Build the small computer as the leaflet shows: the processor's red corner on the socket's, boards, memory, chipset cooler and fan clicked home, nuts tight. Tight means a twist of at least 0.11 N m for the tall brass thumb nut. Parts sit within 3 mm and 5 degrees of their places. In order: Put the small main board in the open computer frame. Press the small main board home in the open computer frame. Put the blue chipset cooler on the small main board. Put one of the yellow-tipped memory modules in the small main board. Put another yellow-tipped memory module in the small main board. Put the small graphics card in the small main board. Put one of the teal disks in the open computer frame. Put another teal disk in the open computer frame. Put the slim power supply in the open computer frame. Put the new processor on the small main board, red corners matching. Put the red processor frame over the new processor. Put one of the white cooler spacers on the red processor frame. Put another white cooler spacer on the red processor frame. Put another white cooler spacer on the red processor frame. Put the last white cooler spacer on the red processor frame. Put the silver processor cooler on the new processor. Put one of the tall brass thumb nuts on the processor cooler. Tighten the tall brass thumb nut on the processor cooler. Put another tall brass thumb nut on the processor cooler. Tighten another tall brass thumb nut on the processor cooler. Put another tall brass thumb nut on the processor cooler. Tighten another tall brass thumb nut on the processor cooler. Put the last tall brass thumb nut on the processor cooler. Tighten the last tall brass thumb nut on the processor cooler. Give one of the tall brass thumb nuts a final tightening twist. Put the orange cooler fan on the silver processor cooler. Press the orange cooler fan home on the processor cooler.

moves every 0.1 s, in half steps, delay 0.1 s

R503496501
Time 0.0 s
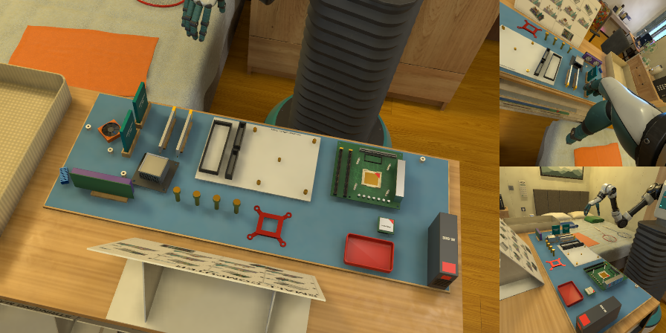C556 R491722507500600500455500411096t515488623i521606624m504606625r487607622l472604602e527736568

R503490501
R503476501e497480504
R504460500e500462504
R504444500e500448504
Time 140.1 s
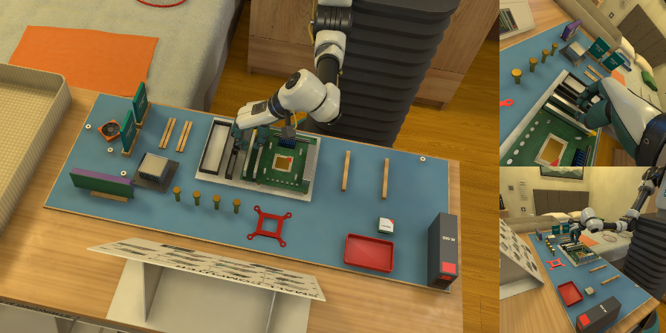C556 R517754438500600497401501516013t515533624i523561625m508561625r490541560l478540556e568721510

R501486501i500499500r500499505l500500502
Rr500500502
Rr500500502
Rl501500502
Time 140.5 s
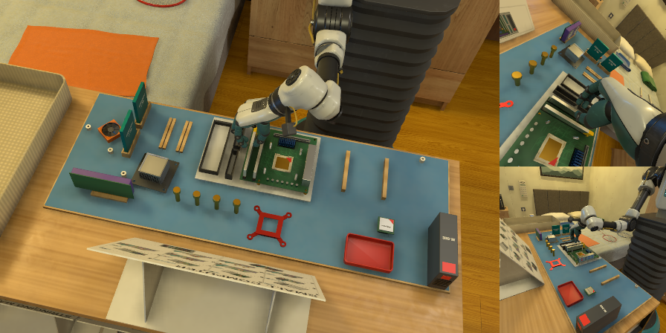C556 R517753438500600497401501516011t515534624i523560625m507560625r490540566l478540558e568721509

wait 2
R490494492501486501500t500487500i500512500m500513500l500499501
R478492485501470501500i500513500
R468490480500462500500
R470490482500462500500
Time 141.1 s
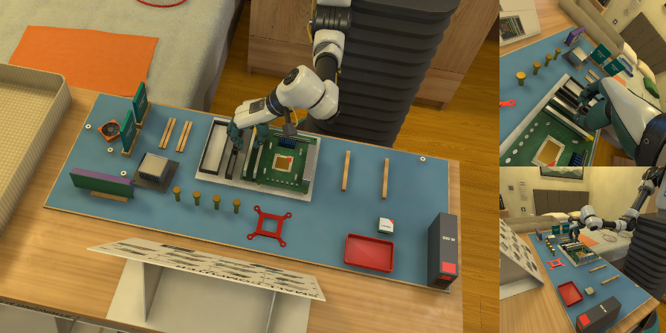C556 R514752435500600498400500503033t515523624i523571625m507571625r490540566l479539560e565721510

R471490480500462500500
R471490480499462501500
R473490479499464501500
R471492480500464500500
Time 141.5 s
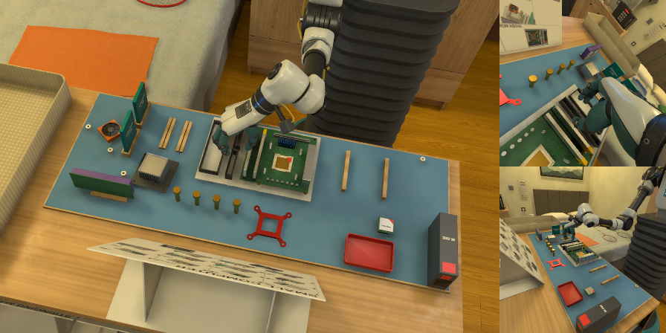C556 R507751431500600498403500476037t515521624i523573625m507573625r490540566l478539560e559721511

R471490480500462500500
R471490480499462501500
R471490480499462501500
R473492482500464500500
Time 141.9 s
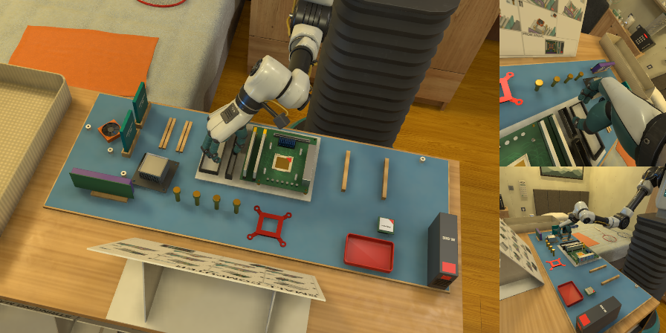C556 R501750426501600499413500451037t515521624i523573625m507573625r490540566l478539560e552720511

R473490482501464501500
R471490480499462501500
R471490480499462501500
R471492480500464500500
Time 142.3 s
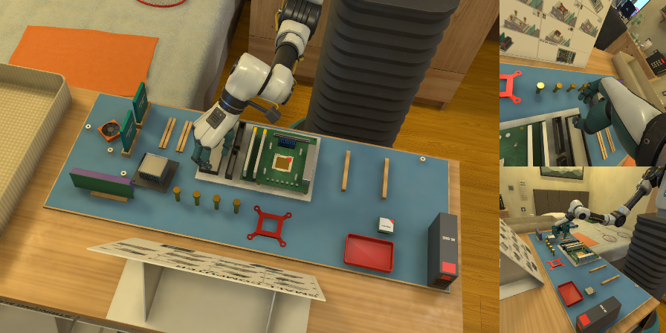C556 R495749422501600499429500430037t515521624i523573625m507573625r490540566l478539560e544717511

R473488479499464501500
R471488480499464501500
R473490482499462501500
R473490482500462500500
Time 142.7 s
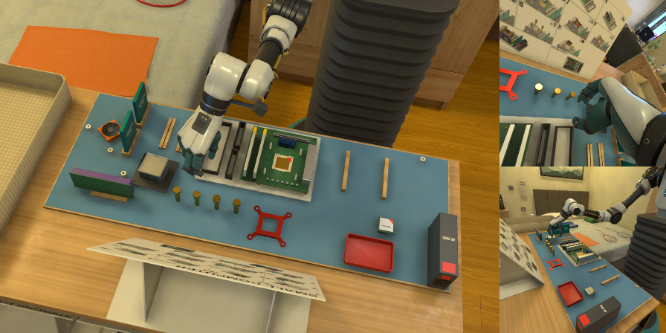C556 R488748417500600500450500414037t515521624i523573625m507573625r490540566l478539560e537712508

R471490480500462500500
R473490479499464501500
R481492485499472501500
R488492492499482501500
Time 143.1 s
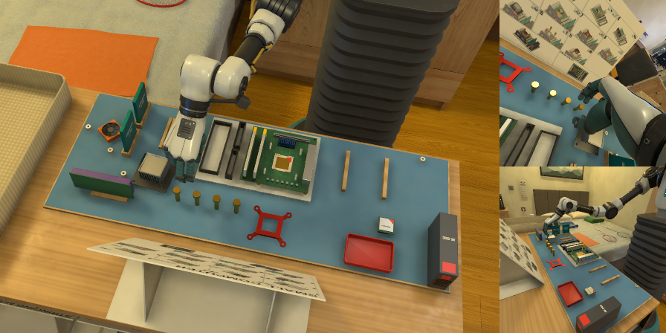C556 R483747413500600500474500403037t515521624i523573625m507573625r490540566l478539560e531703503

hold
R501494501
hold
hold
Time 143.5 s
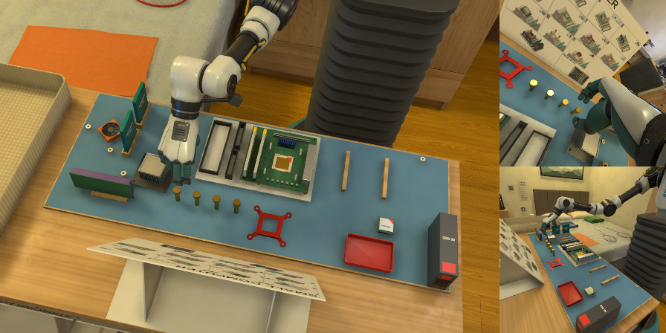C556 R481746412500600499479499402037t515521624i523573625m507573625r490540566l478539560e530702502

B501497500
B502489500
R499498501500498500500 B504478500
B507467500
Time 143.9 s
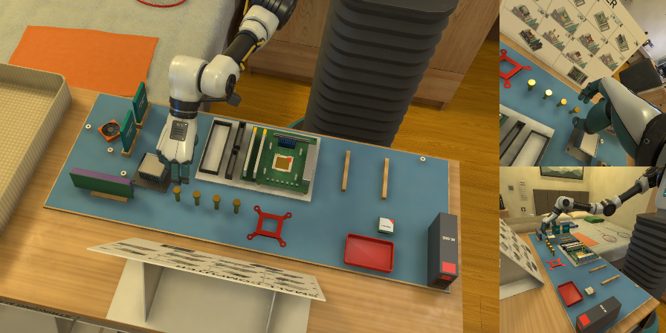C556 R478746412500600499480499402037t515521624i523573625m507573625r490540566l478539560e525701502

B509458500
B510451499
R499498501 B510447499
B511446500
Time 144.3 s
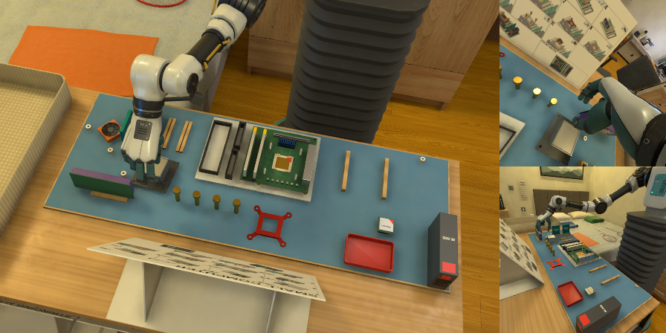C556 R455747412500600499480499402037t515521624i523573625m507573625r490540566l478539560e504701502

B510449500
B509454500
B508462500
B506470500
